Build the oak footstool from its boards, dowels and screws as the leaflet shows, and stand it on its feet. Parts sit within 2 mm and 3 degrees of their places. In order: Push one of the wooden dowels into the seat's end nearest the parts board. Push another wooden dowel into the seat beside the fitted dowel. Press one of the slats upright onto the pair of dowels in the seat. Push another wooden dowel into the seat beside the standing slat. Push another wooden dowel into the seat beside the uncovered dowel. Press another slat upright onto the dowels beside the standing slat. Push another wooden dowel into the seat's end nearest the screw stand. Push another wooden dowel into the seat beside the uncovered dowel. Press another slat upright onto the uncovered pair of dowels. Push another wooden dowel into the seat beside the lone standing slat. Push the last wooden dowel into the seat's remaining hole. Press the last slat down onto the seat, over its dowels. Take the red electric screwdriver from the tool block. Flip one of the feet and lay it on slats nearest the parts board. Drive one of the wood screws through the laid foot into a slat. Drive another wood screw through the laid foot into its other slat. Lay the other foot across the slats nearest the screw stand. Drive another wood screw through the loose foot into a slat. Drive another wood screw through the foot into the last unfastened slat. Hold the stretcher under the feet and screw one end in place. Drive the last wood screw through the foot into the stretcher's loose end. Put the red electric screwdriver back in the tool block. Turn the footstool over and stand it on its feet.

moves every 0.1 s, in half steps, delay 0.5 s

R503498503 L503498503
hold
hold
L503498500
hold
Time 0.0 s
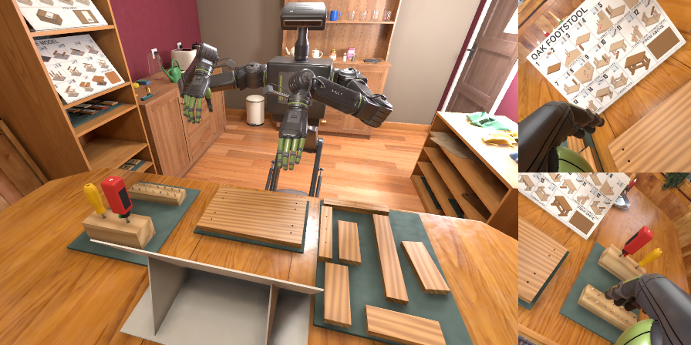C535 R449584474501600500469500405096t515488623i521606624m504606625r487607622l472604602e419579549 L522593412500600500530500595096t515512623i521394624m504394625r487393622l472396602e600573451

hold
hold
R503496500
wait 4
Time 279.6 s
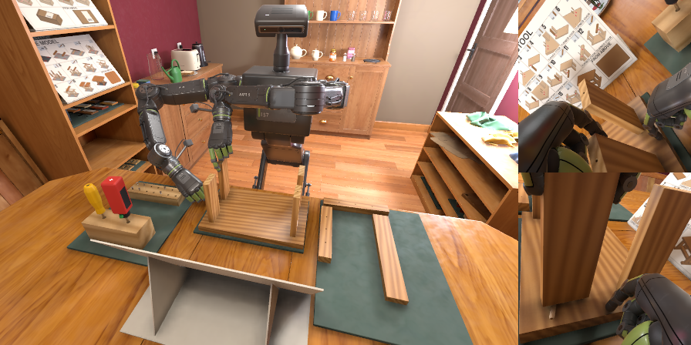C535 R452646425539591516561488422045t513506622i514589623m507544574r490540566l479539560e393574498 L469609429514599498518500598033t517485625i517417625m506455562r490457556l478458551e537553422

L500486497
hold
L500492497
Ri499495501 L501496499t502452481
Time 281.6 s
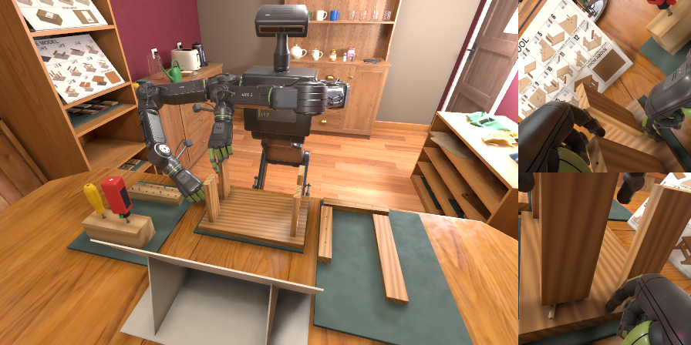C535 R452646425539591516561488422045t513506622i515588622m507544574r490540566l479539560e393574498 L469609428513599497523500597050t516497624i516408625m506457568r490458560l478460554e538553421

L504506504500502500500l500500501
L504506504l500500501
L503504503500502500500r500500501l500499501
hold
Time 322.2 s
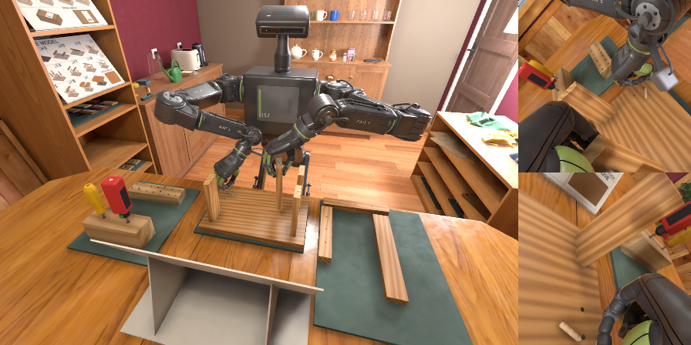C535 R469641433475597505434487426000t518538606i520550607m507544567r490541560l479540555e428567448 L516601402498600491597500476011t516467624i517440626m504442626r487445620l472446609e610569416

hold
hold
Lr501503499
hold
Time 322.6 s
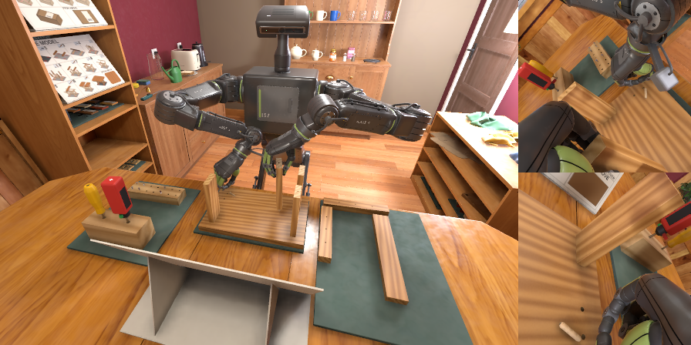C535 R469641433475597505434487426000t518539606i520550607m507544567r490541560l479540555e428567448 L516601403498600492597500476011t515467624i517440626m504442626r487445620l472446609e610569416

hold
hold
hold
hold
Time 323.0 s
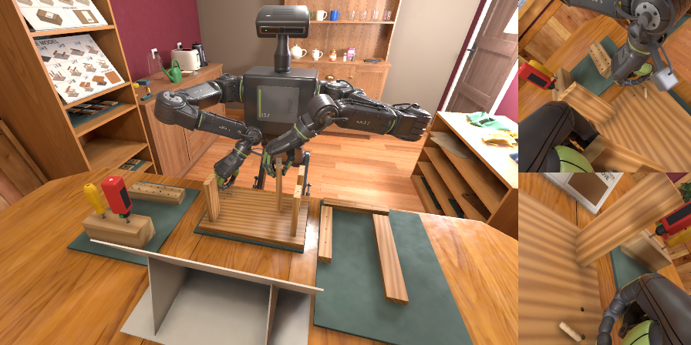C535 R469641433475597505434487426000t518539606i520550607m507544567r490541560l479540555e428567448 L516601403498600492597500476011t514467624i517440626m504441626r487444620l472446609e610569416

hold
hold
Lt501465483l499500500
hold
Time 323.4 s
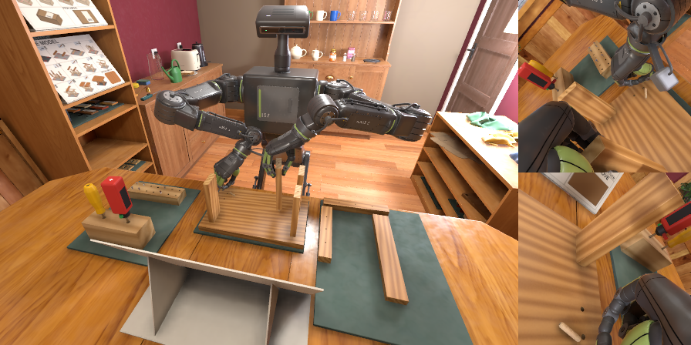C535 R469641433475597505434487426000t518539606i520550607m507544567r490541560l479540555e428567448 L516601402498600492597500476011t514467624i517440626m504441626r487443620l472446609e610569416

Ll501500500
hold
hold
hold
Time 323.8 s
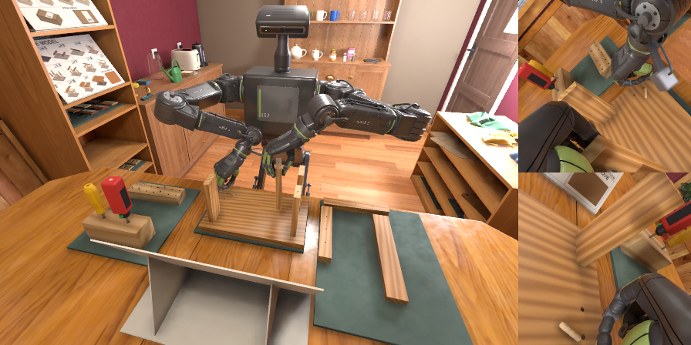C535 R469641433475597505434487426000t518539606i520550607m507544567r490541560l479540555e428567448 L516601402498600492597500476011t514467624i517440626m504441626r487443620l472446609e610569416

hold
hold
Rt500501499 Lt502465483l499501499
Ri500499499
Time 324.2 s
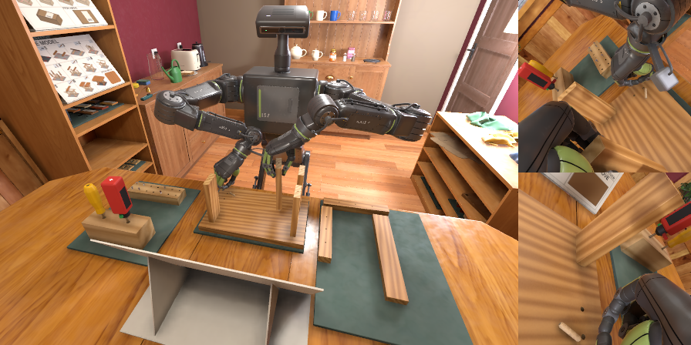C535 R469641433475597505434487426000t518539606i520550607m507544567r490541560l479540555e428567448 L516601402498600492597500476011t514467624i517440626m504441626r487443620l472446609e610569416

R501496501497498494500t500500499i499500500m500499501r500500501l500500501e493490504 Ll501501500
R504494501494494486500t500497500i499505500m500499504r500500502l500500502e483480512
R504494501489492479500t500494502i498510501m500500506r500501503l500500503
R506494500486490474500t500494501i499511501m500500502r500501503l500500503 Ll500499500
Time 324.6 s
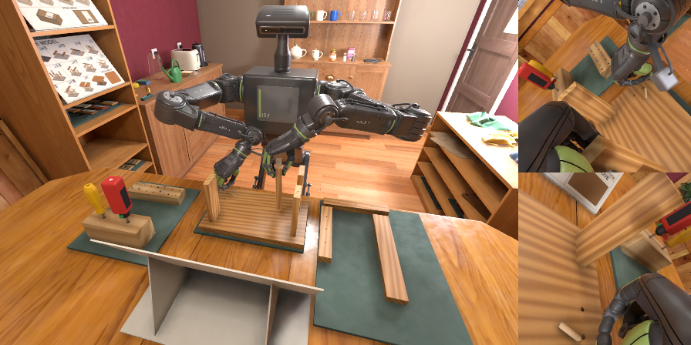C535 R469641433475597505434487426000t518539606i520550607m507544567r490541560l479540555e428567448 L516601402498600492597500476011t515467624i517440626m504441626r487443620l472446609e610569416

R506494500486488471500m499500502r500500502
R506492500486488471500m499500502
R507494493485490469500r500499501l500499501 Ll501501499
R505494483485490469500m500500501e447500554
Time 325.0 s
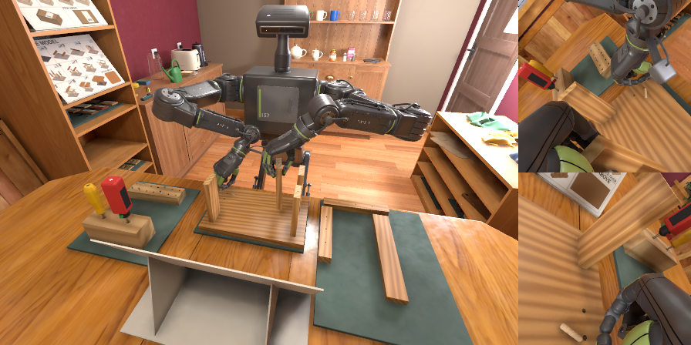C535 R470641432484599499435489425000t518536606i519555607m507543571r490542562l478540557e424565451 L516601402498600492597500476011t515467624i517440626m504441626r487443620l472447609e610569416

R501494479486488471500r500499501
R502492480486488471500r500499501
R505494486485488469500l501500500
R505494491485490469500r500500501 Ll499500500
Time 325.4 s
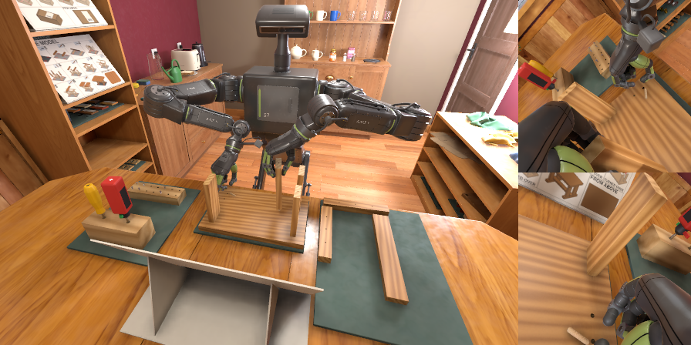C535 R472640431507599489440495420006t518532606i518563608m506543574r490541564l478540559e413566460 L516601403498600492597500476011t515467624i517440626m504441626r487443620l472446609e610569416

R507504507488492475500
R511522527490494482500
R511524529494496489500 Lt503465483l501501500
hold
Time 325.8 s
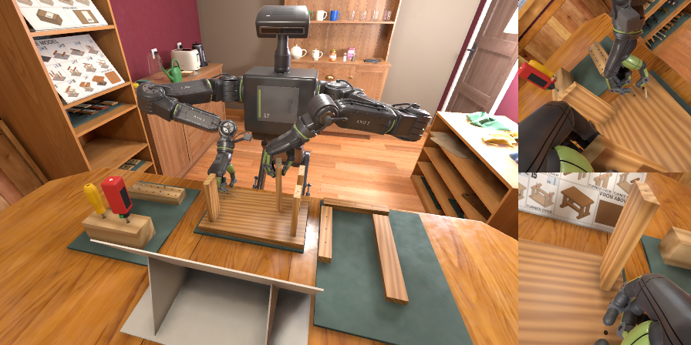C535 R473639426530593480447499415006t518531607i518563608m506543574r490540566l478539559e403568473 L516601403498600492597500476011t515467624i517440626m504441626r487443620l472446609e610570416

R502500504
hold
hold
hold
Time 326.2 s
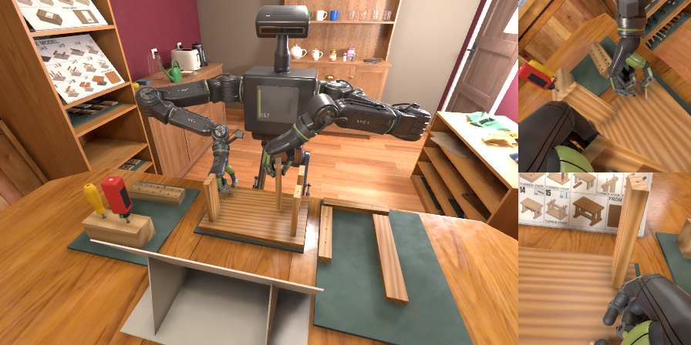C535 R476642429543587476452500413007t518531607i518563608m506543574r490540566l479539559e398575482 L515601403498600491597500476011t515467624i517440626m504441626r487443620l472447609e610570416

hold
Ll499500500
R500500503
Lr500503499l501500500
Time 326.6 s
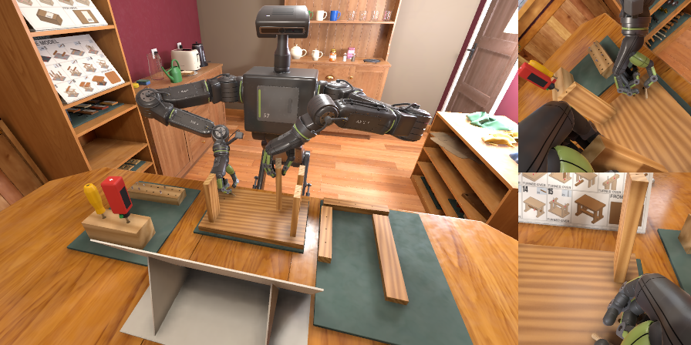C535 R476642430544587476452500412007t518531607i518563608m506543574r490540566l479539559e398575483 L515601402498600492597500476011t515467624i517440626m504441626r487443620l472447609e610570416

hold
hold
hold
hold
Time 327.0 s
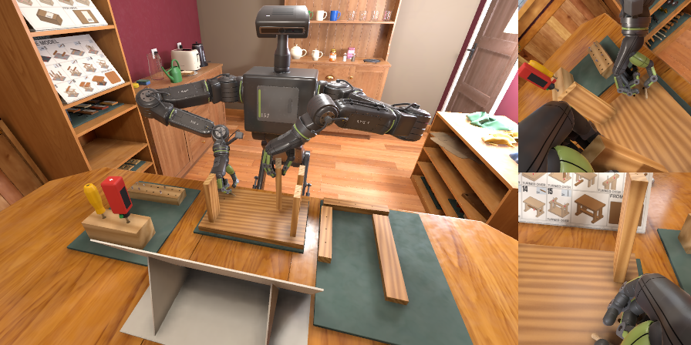C535 R476643430544587476452500412007t518531607i518563608m506543574r490540566l479539559e398575483 L515601403498600491597500476011t515467624i517440626m504441626r487443620l471447609e610570416

hold
R497506500500498500500 Ll499500500
R494514500500496500500
R496516502500496500500 Ll501500500
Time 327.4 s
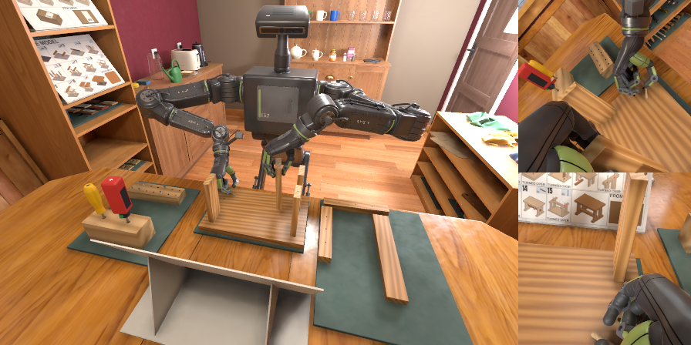C535 R476643430544587476452500412007t518531607i518563608m506543574r490540566l479539559e398575483 L515601403498600491597500476011t515467624i517440626m504441626r487443620l472447609e610570416

R499514504e496516510
R502512504e497520509
R501510501e499520507
hold
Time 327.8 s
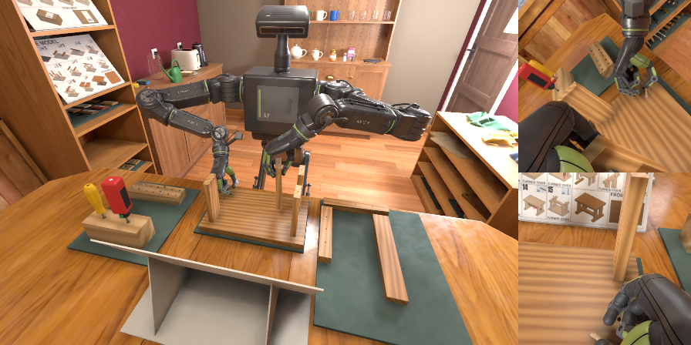C535 R475644430544587477453500412007t518531607i518563608m506543574r490540566l479539559e397576484 L515601403498600491597500476011t515467624i517440626m504441626r487443620l471447609e610570416

R500500503
L501496501l499501500
hold
Ll501500500
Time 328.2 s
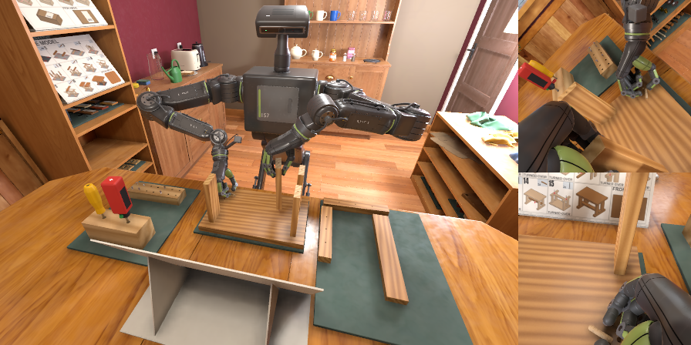C535 R475648430544587477454500411007t518531607i518563608m506543574r490540566l479539559e397580486 L515601403498600491597500476011t515467624i517440626m504441626r487443620l472447609e610569416

R501500501
R501502501
R501504501i499500500
hold
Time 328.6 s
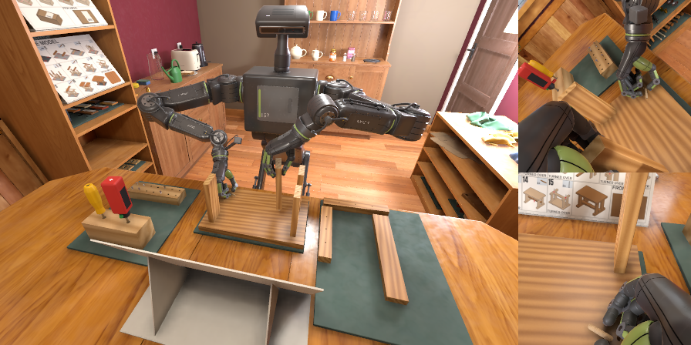C535 R475648430544587477454500411007t518531607i518563608m506543574r490540566l479539559e397580486 L515601403498600492597500476011t515467624i517440626m504441626r487443620l471447609e610569416

Ll499501500
hold
R500504503500500500500 Ll501500500
hold
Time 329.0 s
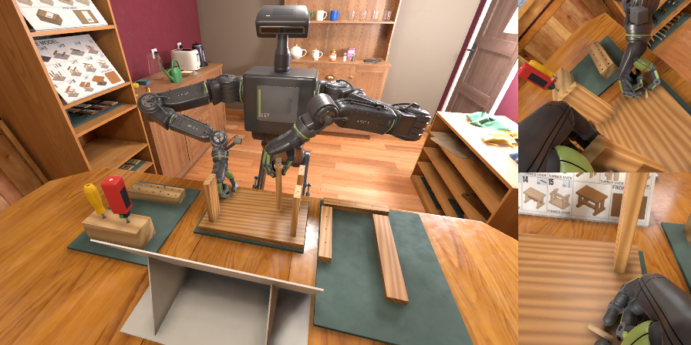C535 R475648430544587477454500411006t518531606i518562608m506543574r490540566l479539559e397580486 L516601403498600491597500476011t515467624i517440626m504441626r487443620l473446609e610569416

Rt499500500
Rt499502500i500498501
Rt499505500i500496500 Ll499501500
Rt500505500
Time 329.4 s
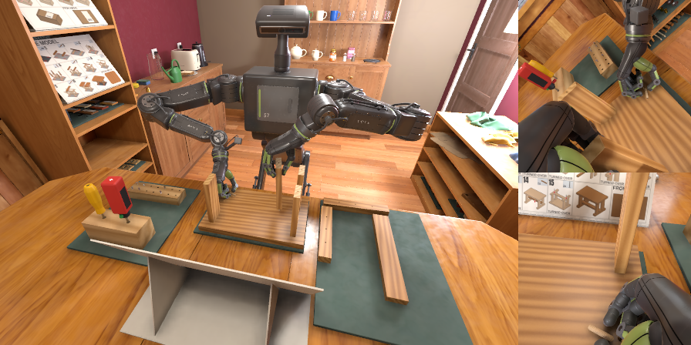C535 R475648430544587477454500411006t518531606i518562607m506543574r490540566l479539559e397581486 L516601402498600491597500476011t515467624i517440626m504441626r487443620l472447609e610569416

Ri501495500
Ri501496500 Ll501499500
Ri500496500
Rt499496500i500496500
